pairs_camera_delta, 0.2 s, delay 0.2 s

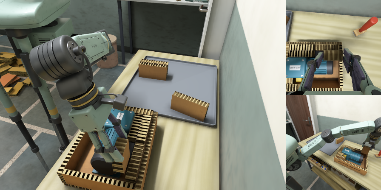R -64 123 475, 36 77 53, -21 62 -76, 58. Base. Camera 1490, 0 -78 -63

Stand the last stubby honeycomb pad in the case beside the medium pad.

position x=+1 y=+29 z=+23 rotation rx=+0.0 ry=+0.0 rz=+0.1 grip=-5
